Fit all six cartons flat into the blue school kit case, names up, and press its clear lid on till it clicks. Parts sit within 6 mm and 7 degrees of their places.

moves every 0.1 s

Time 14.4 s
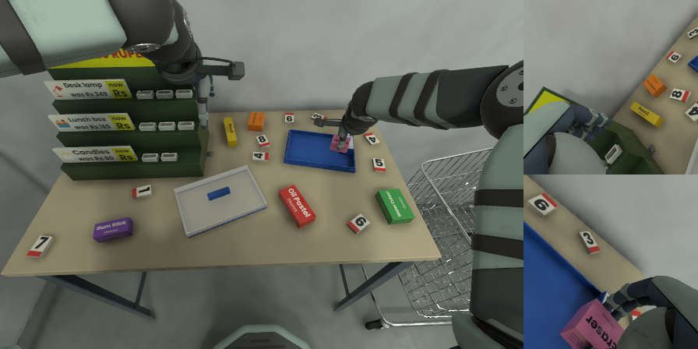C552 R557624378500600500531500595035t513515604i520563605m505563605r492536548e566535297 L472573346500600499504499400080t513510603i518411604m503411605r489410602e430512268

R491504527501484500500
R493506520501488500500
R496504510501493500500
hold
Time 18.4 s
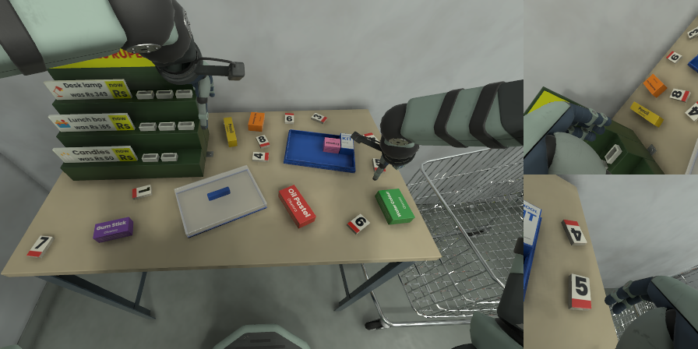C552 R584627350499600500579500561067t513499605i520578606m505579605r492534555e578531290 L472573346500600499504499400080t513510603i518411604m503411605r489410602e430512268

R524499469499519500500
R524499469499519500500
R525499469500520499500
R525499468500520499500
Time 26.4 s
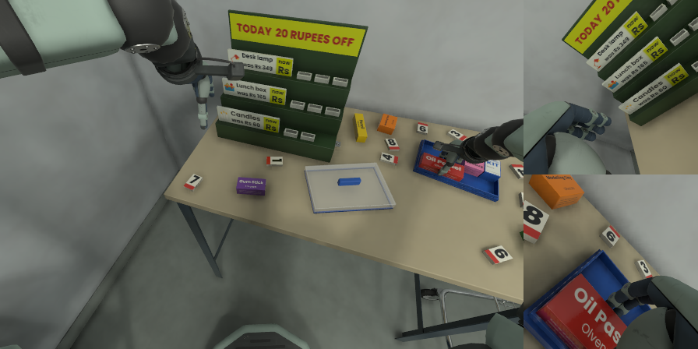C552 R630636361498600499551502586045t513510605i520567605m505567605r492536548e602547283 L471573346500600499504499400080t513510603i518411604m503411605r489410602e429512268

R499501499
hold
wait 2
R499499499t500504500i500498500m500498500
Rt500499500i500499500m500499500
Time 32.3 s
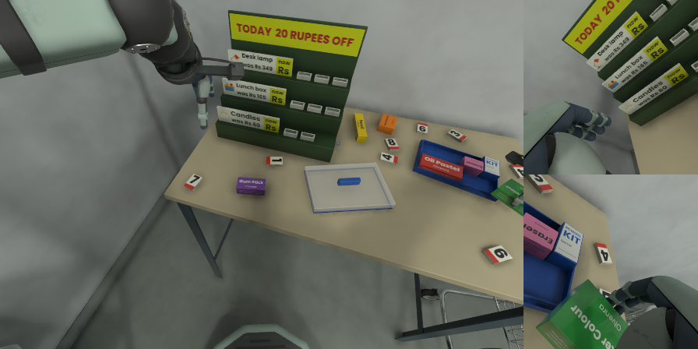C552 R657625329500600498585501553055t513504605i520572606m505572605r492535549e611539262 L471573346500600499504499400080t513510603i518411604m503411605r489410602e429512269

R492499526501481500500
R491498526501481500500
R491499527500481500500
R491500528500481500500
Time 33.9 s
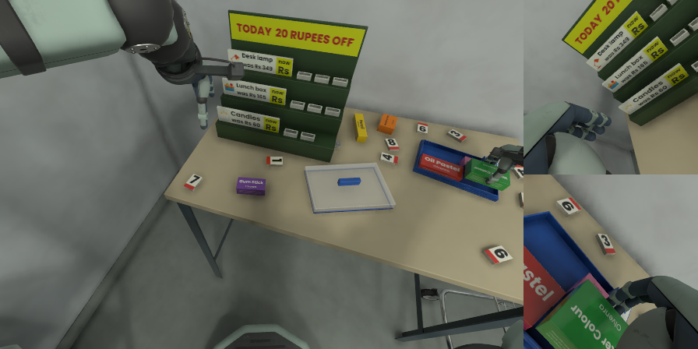C552 R652629350498600499550501587055t513504605i520572606m505572605r492535549e610547272 L471573346500600499504499400080t513510603i518411604m503411605r489410602e429512269

R499509500
R499506501
R499504501
R499503500
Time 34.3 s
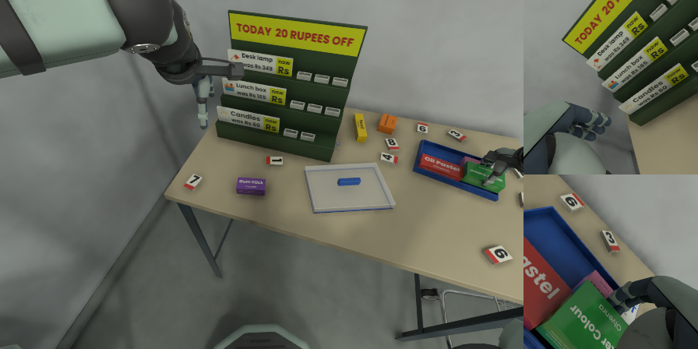C552 R652632350498600499550502587055t513504605i520572606m505572605r492535549e610549273 L471573346500600499504499400080t513510603i518411604m503411605r489410602e429512269

R499502499
R499502498
R499502498
hold
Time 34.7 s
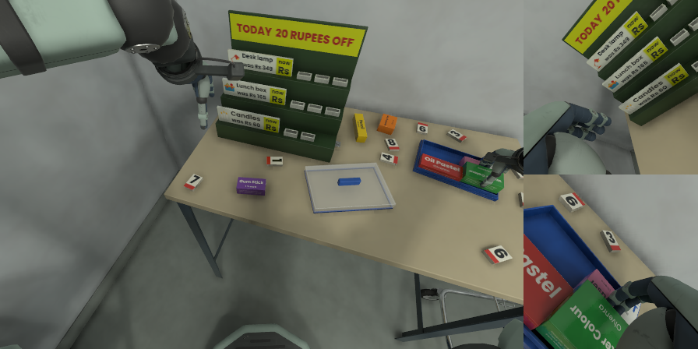C552 R653633351499600500550501587055t513504605i520572606m505572605r492535549e610550274 L471573346500600499504499400080t513510603i518411604m503411605r489410602e430512269

hold
R499501498t500505500
Rt500502500i500499500m500499500
Rt500499500i500501500m500501500
R498499497
R491491497t500499500i500501500m500501500
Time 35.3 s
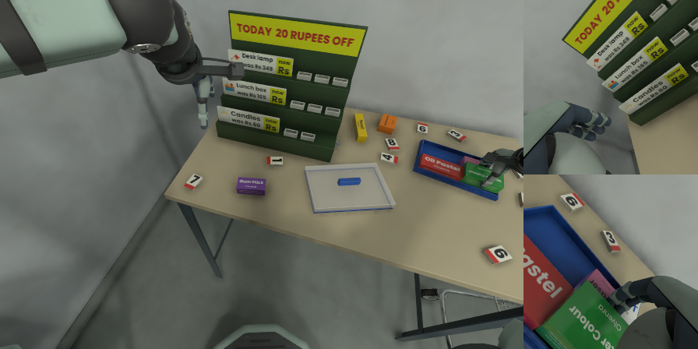C552 R653633350499600500550501587058t512503605i520573606m505573605r492535549e610550273 L471573346500600499504499400080t513510603i518411604m503411605r489410602e430512269

R481484497t500501500m500499501r500499507
R464485498500498500500t500505500i500498500r500499506e497482491
R450491497500497499500t500507500i500497500m500498500r500500502
R443496497500496499500t500501500i500501500m500502500r500500502
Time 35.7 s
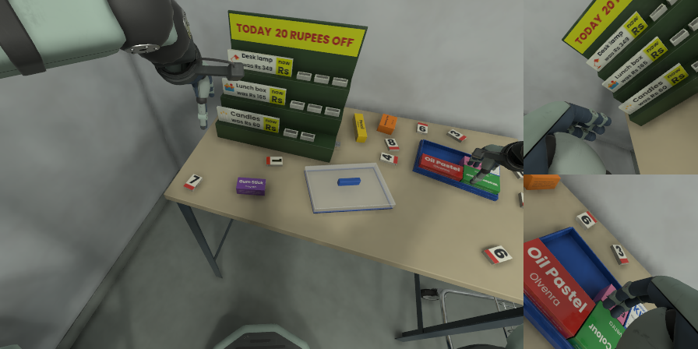C552 R639628350499600500548501588053t513507605i520572606m505572605r492534554e609543270 L471573346500600499504499400080t513510603i518411604m503411605r489410602e429512269

R443498497500496500500t500498500
R443500497500495500500
R443500497500495500500
R442499497500495500500
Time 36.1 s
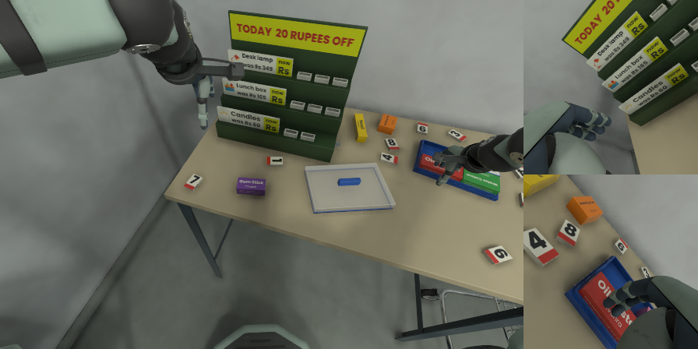C552 R616628349499600500542500591056t512505605i520574606m505574605r492534556e605536270 L471573346499600499504499400080t513510603i518411604m503411605r489410602e429512269

R442499497500496500500e485491511
R442500496500496500500
R443500496500495500500
R443500497500495500500
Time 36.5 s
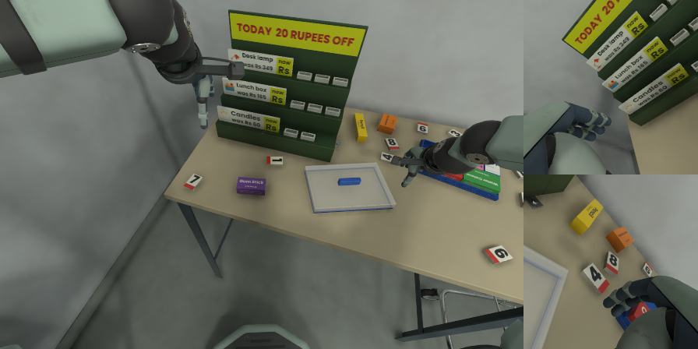C552 R592628348500600500536500593056t512505605i520574606m505574605r492534556e598532275 L472573346499600499504499400080t513510603i518411604m503411605r489410602e430512269

R442500497499495500500
R442500497499495500500
R442500497500495500500
R442500497500495500500
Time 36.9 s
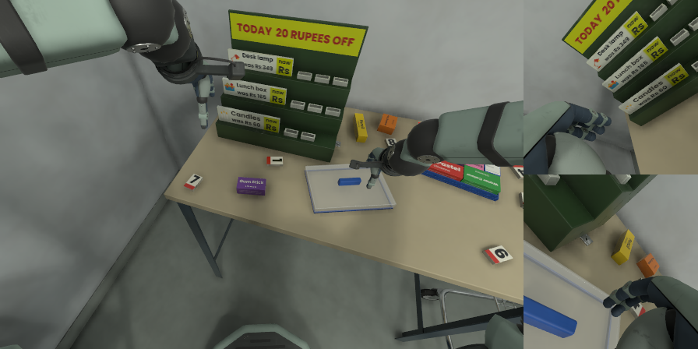C552 R569628348500600500530500595057t512505605i520574606m505574605r492534556e584528283 L472573346500600499504499400080t513510603i518411604m503411605r489410602e430512269

R443500496500495500500
R443499496500495500500e463499517
R443499497500495500500
R443500497500495500500
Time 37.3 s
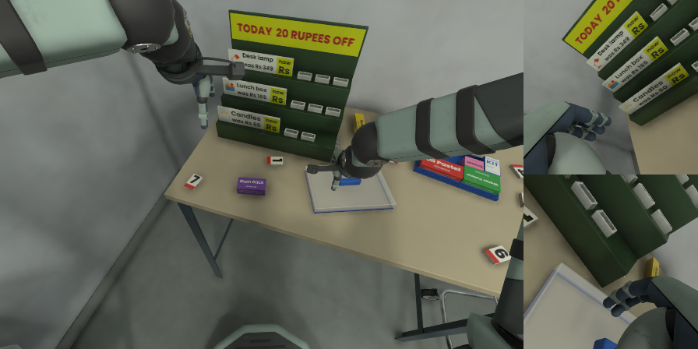C552 R545628347500600500523500597057t512505605i520574606m505574605r492534556e568526290 L472573346500600499504499400080t513510603i518411604m503411605r489410602e430512269

R444500497500495500500
R443500497500496500500
R443500497500496500500
R444500497500496500500
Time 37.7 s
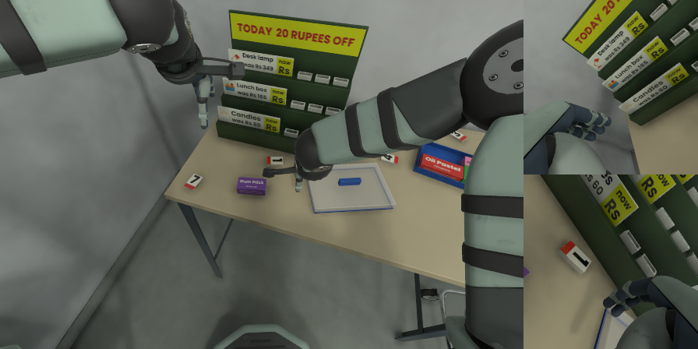C552 R521629346501600499517500599057t512505605i520574606m505574605r492534556e550527293 L472573346500600499504499400080t513510603i518411604m503411605r489410602e430512268

R445500497500495500500
R448500497500496500500
R453500497500497500500
R462502497500497500500
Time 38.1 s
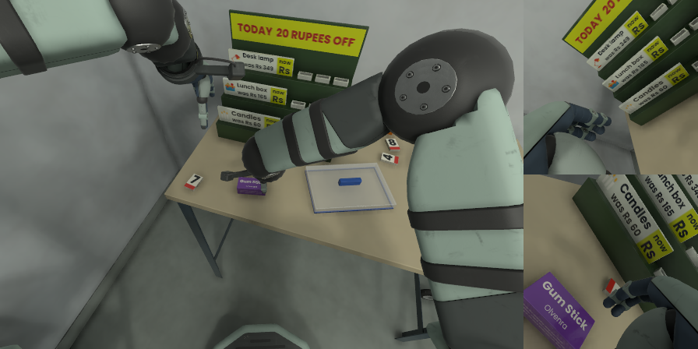C552 R499629345501600499511500599057t512505605i520574606m505574605r492534556e534530293 L472573346500600499504499400080t513510603i518411604m503411605r489410602e430512269

R473503498
R487502499
hold
hold
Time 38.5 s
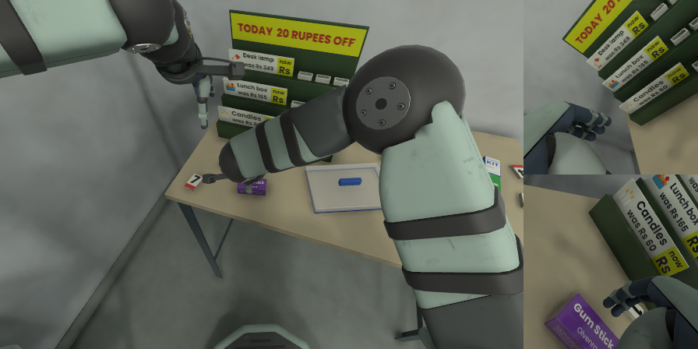C552 R492630345501600499510500600057t512505605i520574606m505574605r492534556e529533293 L472573346500600499504499400080t513510603i518411604m503411605r489410602e431512269

hold
hold
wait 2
R502500499
hold
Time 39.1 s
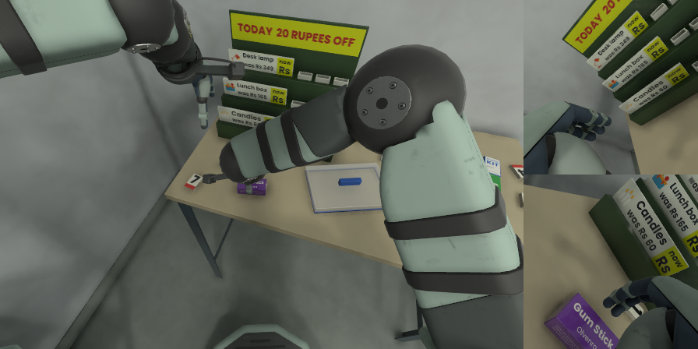C552 R492630345501600499509500600057t512505605i520574606m505574605r492534556e529533293 L472573346500600499504499400080t513510603i518411604m503411605r489410602e430512269

hold
hold
R501506496t500502500i500498500m500496500
R501513494499500501500t500506500i500494500m500493500
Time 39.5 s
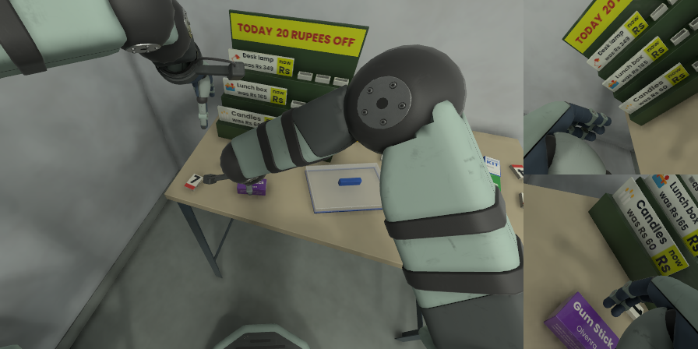C552 R492631345501600499510500600056t512505605i520573606m505573605r492534556e529533293 L472573346500600499504499400080t513510603i518411604m503411605r489410602e430512269

R501518495t500509500i500491500m500490500
R501518498t500511500i500489500m500490500
R501518496t500505500i500495500m500496501
Rt500503500i500495500m500497502
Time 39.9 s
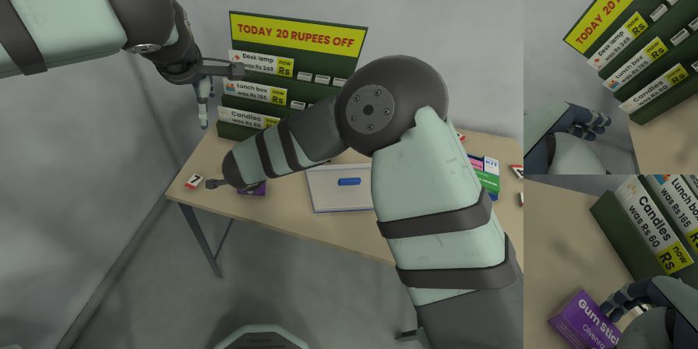C552 R492634346500600503510497599037t513515605i520564606m506565603r492534556e527536295 L472573346500600499504499400080t513510603i518411604m503411605r489410602e430512270

R500516493t500503500
hold
hold
Rm500498503
R500514493t500496500i500501500m500500503
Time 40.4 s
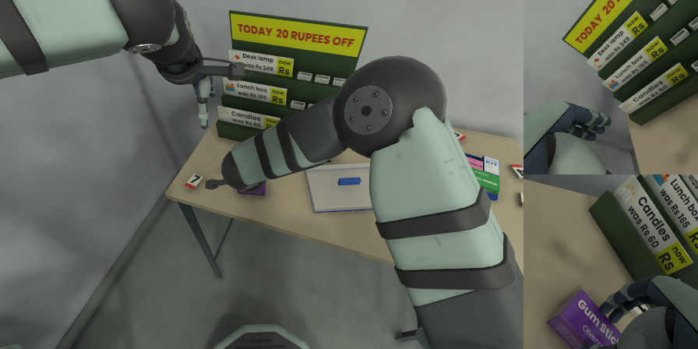C552 R492634346500600503510497599033t513518605i520563605m505564603r492534556e527536295 L472573346500600499504499400080t513510603i518411604m503411605r489410602e430512270

R500508496m500501503
R500500500t500497500
R501496502t500495500i500505500m500504504
R501494503t500493500i500509500m500510503
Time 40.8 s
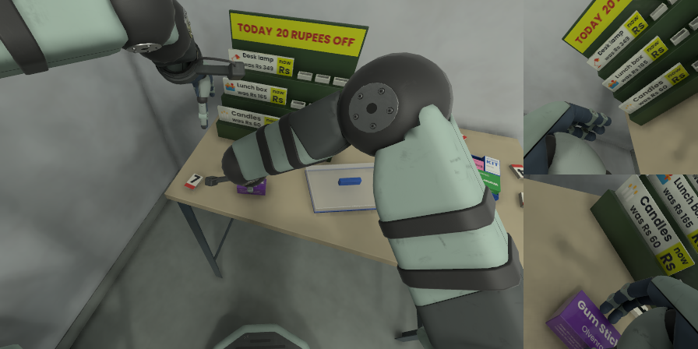C552 R492633346501600500510500600039t512514605i520565605m505564605r492534556e528535294 L472573346500600499504499400080t513510603i518411604m503411605r489410602e430512269

R500495501t500491500i500510500m500514502
R500496500500500500500i500506500m500509499
Ri500502500m500502499
Rm500498499
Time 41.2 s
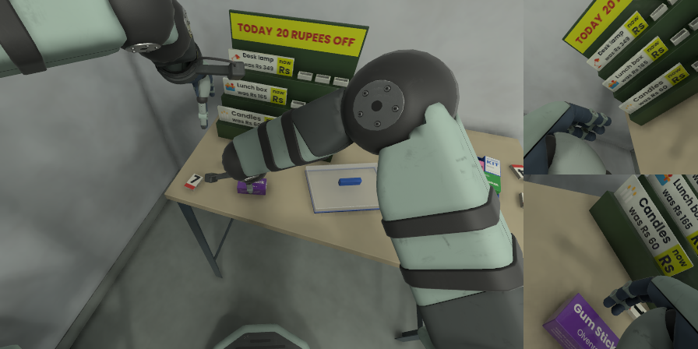C552 R492631347501600499509501600057t512505605i520574605m505576606r492534556e529534294 L472573346500600499504499400080t513510603i518411604m503411605r489410602e430512269

Rm500498499
hold
R501500499i500499500m500499500
R501504499t500504500i500495500m500495500
R501508500501499500500t500507500i500492500m500492500
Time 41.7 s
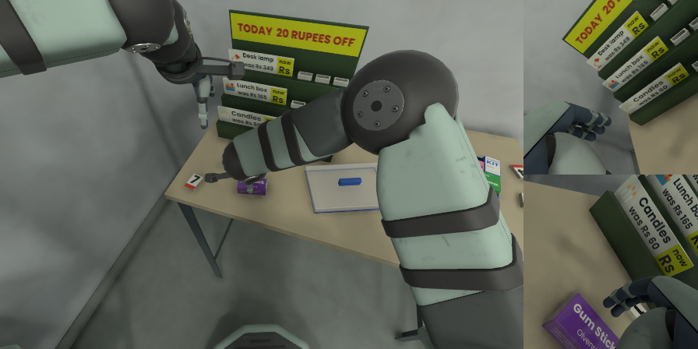C552 R493632347501600499509501600055t512505605i520573606m505573606r492534556e529534294 L472573346500600499504499400080t513510603i518411604m503411605r489410602e430512269

R500510500t500510500i500490500m500490500
R500510500t500510500i500495500m500495500
R501507499t500503500i500495500m500495500
Rt500499500i500496500m500496500
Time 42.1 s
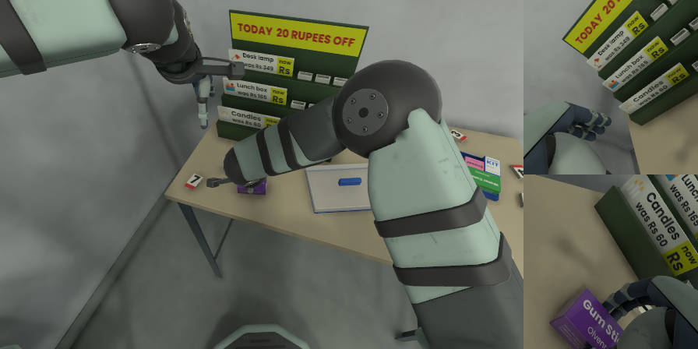C552 R492636347501600500508500600037t512515605i520564606m505564606r492534556e528537295 L472573346500600499504499400080t513510603i518411604m503411605r489410602e430512268

Rt500502499i500497499m500498499r500500499
Rt501508498m500498499r500500497
hold
Rt501508499i499497500m500497500
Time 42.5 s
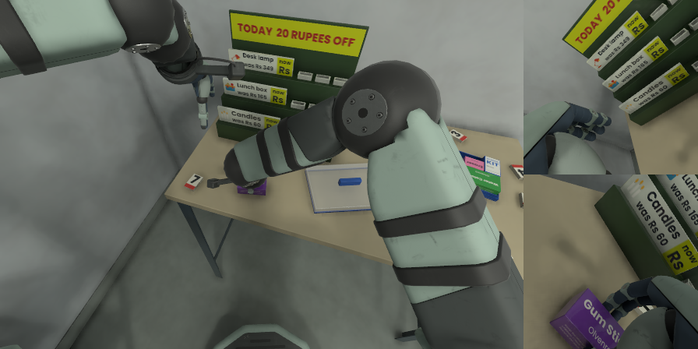C552 R493636347501600500508500600035t513515604i520563605m505563605r492534553e528537295 L472573346500600499504499400080t513510603i518411604m503411605r489410602e430512269

R501497499i499495500r500500498
R502486499r500500498e508494499
R506475498500498500500m500496499r500500498e514485495
R520471493500495500500
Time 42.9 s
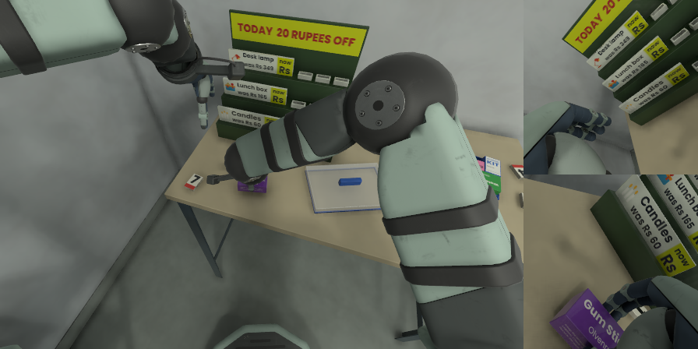C552 R493631347501600500508500600035t513515604i520563605m505563606r492534551e531534294 L472573346500600499504499400080t513510603i518411604m503411605r489410602e430512268

R536474488500493500500t500507499i500496499r500500498
R547482485500491500500
R551491484500490500500
R552497484500490500500r500501499
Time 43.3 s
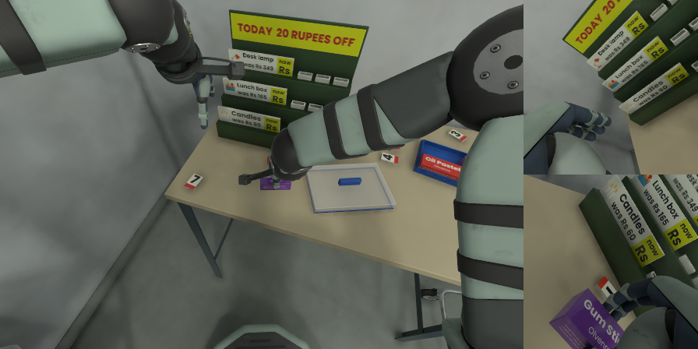C552 R511624342501600500495500600035t513515604i520562605m505563605r492534549e549524290 L472573346500600499504499400080t513510603i518411604m503411605r489410602e430512269

R552499484500490500500
R552499484500489500500
R552499485500489500500
R553499486500489500500e570511476
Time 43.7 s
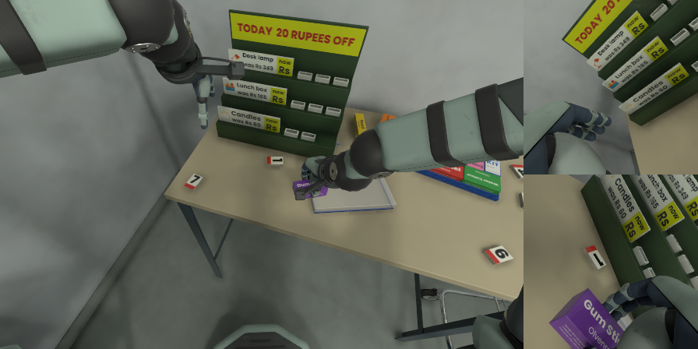C552 R532624335501600500480500598035t513515604i520562605m505563605r492535549e574522284 L472573346500600499504499400080t513510603i518411604m503411605r489410602e430512268

R553500487500489500500
R553500489500489499500
R554500491500488499500
R554499493500488499500
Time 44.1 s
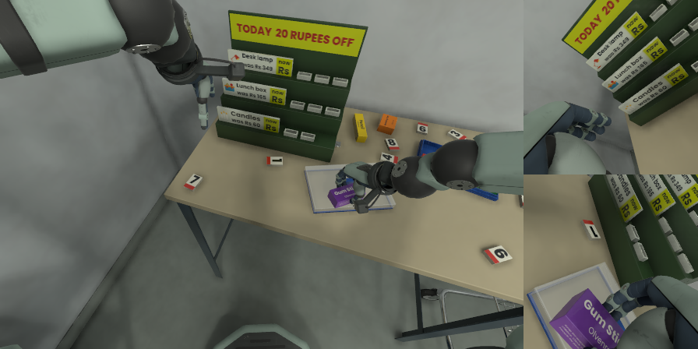C552 R554624331501600500465501594035t513515604i520562605m505563605r492535549e601530269 L472573346500600499504499400080t513510603i518411604m503411605r489410602e430512269

R553499494500488499500
R553499495500489499500
R552499496500489499500e514508474
R552500497500490499500e496488488
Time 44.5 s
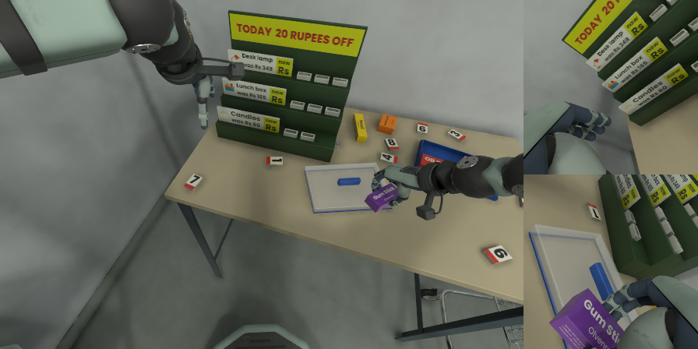C552 R576625329500600500450500586035t513515604i520562605m505563605r492535549e613538254 L471573346499600499504499400080t513510603i518411604m503411605r489410602e429512269

R553499497500490499500e489482498
R550499497500491499500e490488504
R544500497500492500500e494495508
R535502497500494500500e495498511
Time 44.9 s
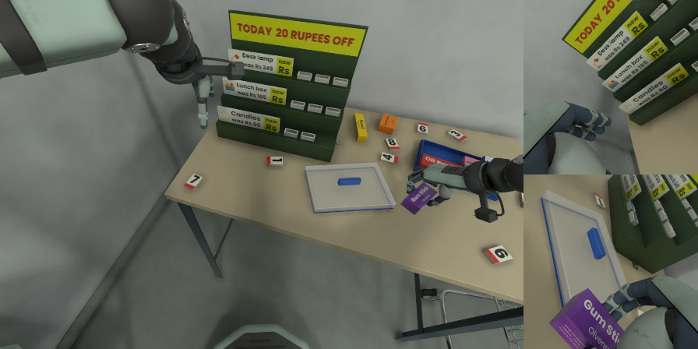C552 R597624328500600500439500579035t513515604i520562605m505563605r492535549e610532254 L471573346500600499504499400080t513510603i518411604m503411605r489410602e430512269

R525503498500496499500e497500511
R512501499500498499500e498501508
Re500501504
R499499498
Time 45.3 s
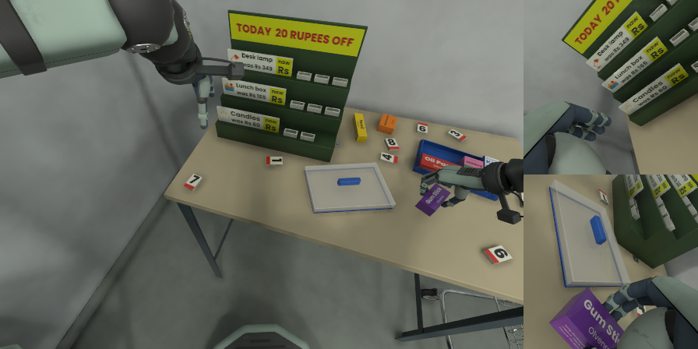C552 R604625328501600500435501576035t513515604i520562605m505563605r492535549e608532256 L471573346499600499504499400080t513510603i518411604m503411605r489410602e429512269

hold
hold
B501495503
B502486509
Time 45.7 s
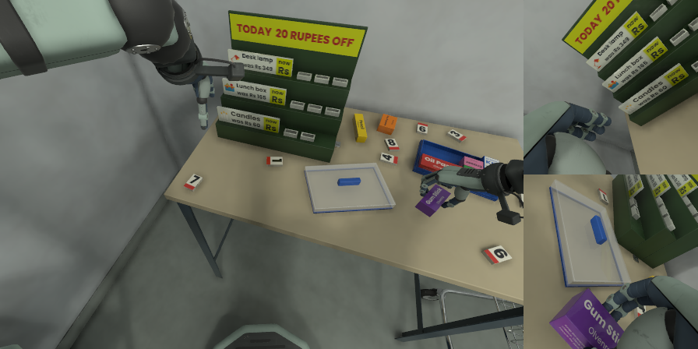C552 R604626328501600500436501576035t513515604i520562605m505563605r492535549e609532256 L472573346500600499504499400080t513510603i518411604m503411605r489410602e430512269

B503476517
R502501500 B504466523
B506458528
B508451533
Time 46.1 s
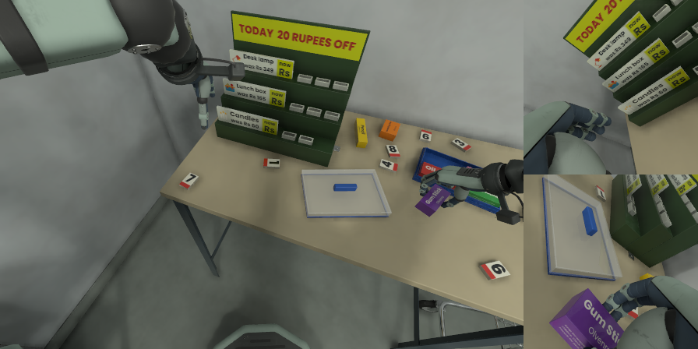C552 R604625328501600500436501577035t513515604i520562605m505563605r492535549e610532257 L472573346500600499504499400080t513510603i518411604m503411605r489410602e430512269

B509445537
B509441540
B510440541
B510439541
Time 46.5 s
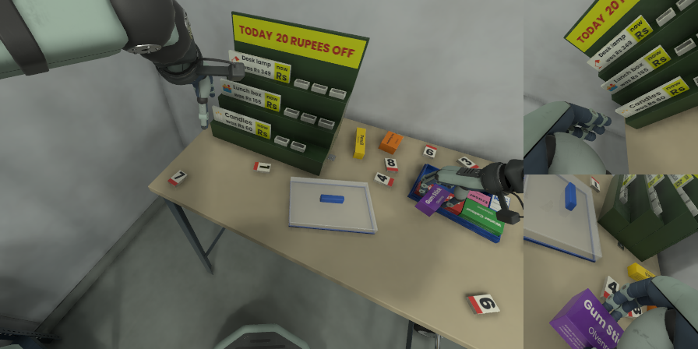C552 R604626328501600500436501576035t513515604i520562605m505563605r492535549e609532257 L472573346499600499504499400080t513510603i518411604m503411605r489410602e430512269

B509441540
B509444538
B508449535
B507456530
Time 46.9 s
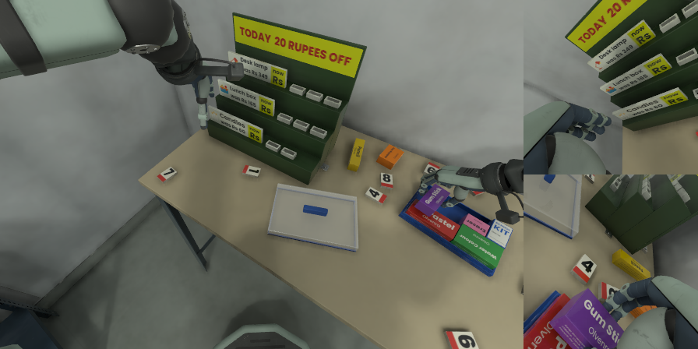C552 R604626328501600500436501576035t513515604i520562605m505563605r492535549e608532257 L471573346499600499504499400080t513510603i518411604m503411605r489410602e429512269

B505463525
B504472518
B502482512
B501492505
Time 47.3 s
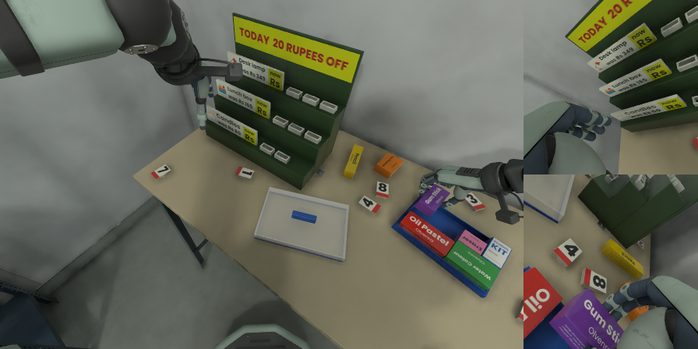C552 R603626328501600500436501576035t513515604i520562605m505563605r492535549e607532256 L471573346499600499504499400080t513510603i518411604m503411605r489410602e428512268

hold
hold
hold
hold
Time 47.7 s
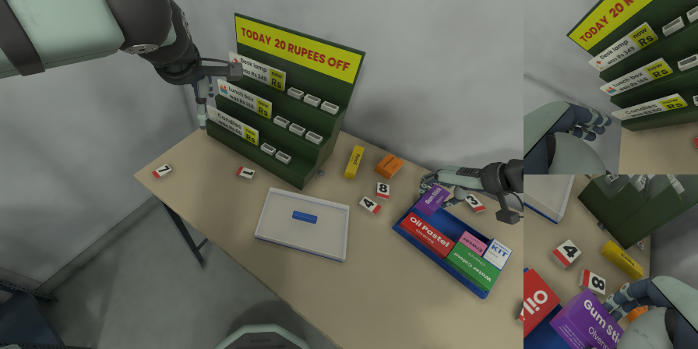C552 R604625328501600500436501576035t513515604i520562605m505563605r492535549e609532256 L471573346500600499504499400080t513510603i518411604m503411605r489410602e430512269

hold
hold
hold
hold
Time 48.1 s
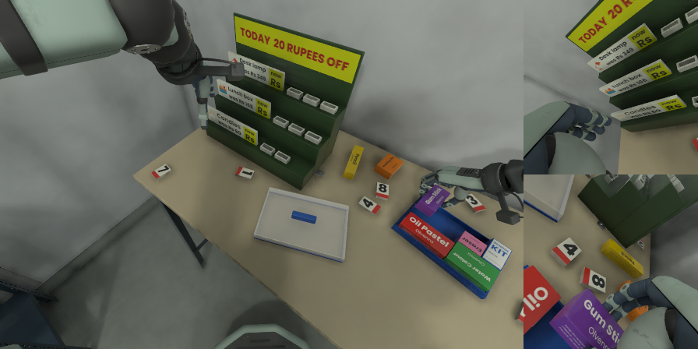C552 R604626328501600500436501576035t513515604i520562605m505563605r492535549e608532256 L471573346499600499504499400080t513510603i518411604m503411605r489410602e429512269

R498502496
R499506494501500500500e500501503
R499506495e498500505
R499504497e497499507
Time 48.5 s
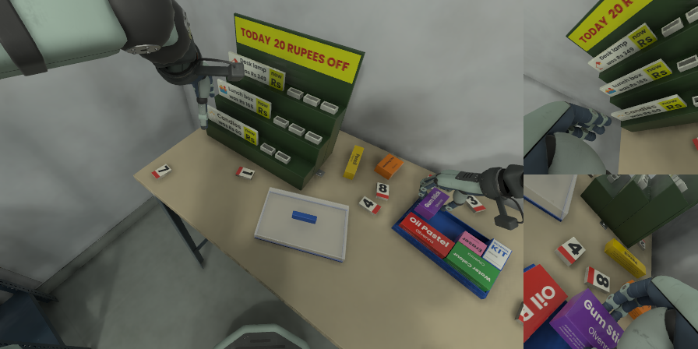C552 R604628327501600501436500577035t513515604i520562605m505563605r492535549e608532257 L471573346499600499504499400080t513510603i518411604m503411605r489410602e429512269

R499505499e498501508
R499506499e498502509
R498506499e498502508
R498505498e498502507
